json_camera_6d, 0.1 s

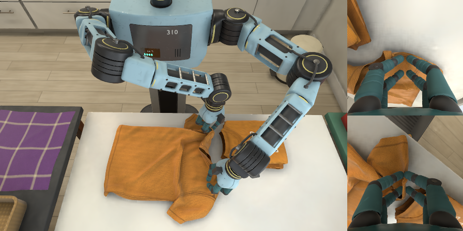R 133 37 821, 1 53 85, 84 -47 29, 0, tips 18 -10 129, 19 6 128, -19 7 128, -19 -8 128. L 136 222 716, -25 52 81, -2 84 -54, 4, tips 18 10 131, 19 -10 131, -19 -10 131, -19 10 131. Base. Camera 749, -1 -54 -84
{"right": {"position": [0.133, 0.037, 0.821], "rotation": [-0.549, -0.704, 0.449, 0.836, -0.469, 0.286], "gripper": 0.000, "thumb": [0.018, -0.010, 0.129], "index": [0.019, 0.006, 0.128], "middle": [-0.019, 0.007, 0.128], "ring": [-0.019, -0.008, 0.128]}, "left": {"position": [0.136, 0.222, 0.716], "rotation": [0.967, 0.158, 0.200, -0.025, 0.839, -0.544], "gripper": 0.004, "thumb": [0.018, 0.010, 0.131], "index": [0.019, -0.010, 0.131], "middle": [-0.019, -0.010, 0.131], "ring": [-0.019, 0.010, 0.131]}, "base": [0.000, 0.000, 0.000]}

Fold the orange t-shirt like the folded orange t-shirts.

{"right": {"position": [0.135, 0.039, 0.823], "rotation": [-0.542, -0.705, 0.457, 0.840, -0.460, 0.286], "gripper": 0.000, "thumb": [0.018, 0.007, 0.120], "index": [0.019, -0.018, 0.113], "middle": [-0.019, -0.018, 0.112], "ring": [-0.019, 0.018, 0.112]}, "left": {"position": [0.146, 0.222, 0.717], "rotation": [0.967, 0.158, 0.198, -0.025, 0.839, -0.544], "gripper": 0.004, "thumb": [0.018, 0.010, 0.132], "index": [0.019, -0.011, 0.131], "middle": [-0.019, -0.009, 0.131], "ring": [-0.019, 0.010, 0.132]}, "base": [0.000, 0.000, 0.000]}
